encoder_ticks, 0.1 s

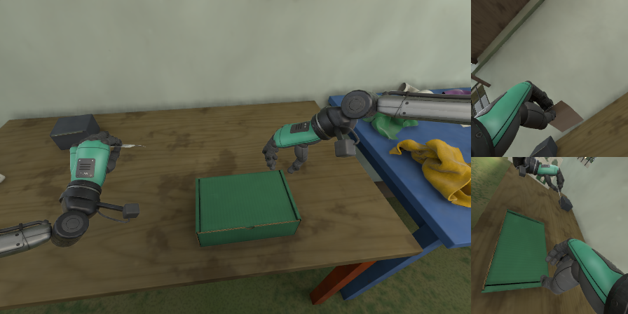R joints 107 53 -116 103 117 -38 -37, 486 -116 936, 1 3 -100, 33 94 4, 30, tips 15 25 124, 21 69 125, 4 70 126, -12 70 121, -27 72 109. L joints 55 77 -91 119 122 64 -56, 527 303 966, 88 10 -46, -47 3 -88, 0, tips 15 -42 123, 21 -53 125, 4 -53 125, -12 -51 121, -28 -51 109. Torso joints 277. Base. Head 0 40. Camera 123 1 1334, 71 0 -71, 0 -100 0
3265,2654,728,3222,3374,1618,1628,30,15,25,124,21,69,125,4,70,126,-12,70,121,-27,72,109,2678,2928,1014,3408,3434,2779,1416,0,15,-42,123,21,-53,125,4,-53,125,-12,-51,121,-28,-51,109,277,0,0,2048,2047,2502

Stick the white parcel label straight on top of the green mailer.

3263,2655,729,3221,3376,1617,1624,30,15,25,124,21,69,125,4,70,125,-12,70,121,-27,71,109,2678,2926,1014,3408,3435,2780,1413,0,16,-48,121,20,-47,123,4,-51,123,-12,-51,121,-28,-51,109,277,-7,-45,2095,2049,2503
